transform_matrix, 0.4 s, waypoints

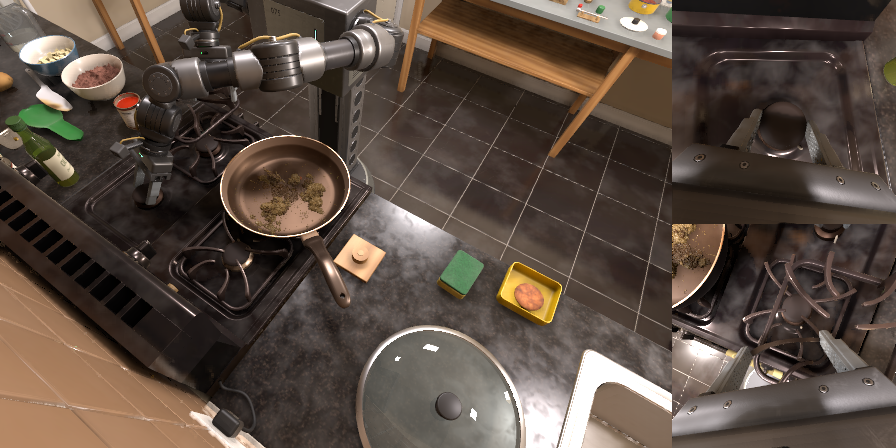R 456 -35 112, 39 25 -89, 53 -85 -1, 95. L 749 -27 21, 53 -15 -84, -28 -96 -1, 61. Camera 963 651 743, -46 -26 -85, -53 84 3
right matrix: 0.756 0.527 0.388 0.456 0.462 -0.850 0.254 -0.035 0.464 -0.012 -0.886 0.112; gripper: 0.095
left matrix: 0.801 -0.282 0.527 0.749 -0.240 -0.959 -0.148 -0.027 0.548 -0.008 -0.837 0.021; gripper: 0.061

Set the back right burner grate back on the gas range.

right matrix: 0.751 0.527 0.397 0.455 0.467 -0.850 0.245 -0.035 0.467 0.001 -0.884 0.114; gripper: 0.080
left matrix: 0.801 -0.283 0.528 0.749 -0.240 -0.959 -0.149 -0.027 0.549 -0.007 -0.836 0.018; gripper: 0.047
